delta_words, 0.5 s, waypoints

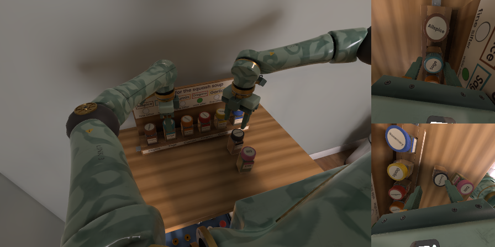R 167 463 492, -1 100 0, 72 0 -69, 58. L -76 497 525, 1 100 1, -12 0 99, 53. Base. Camera 609, -2 69 72, 100 2 0

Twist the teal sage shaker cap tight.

R right 0 L away 1 tipaway 0 close 17 B500500500
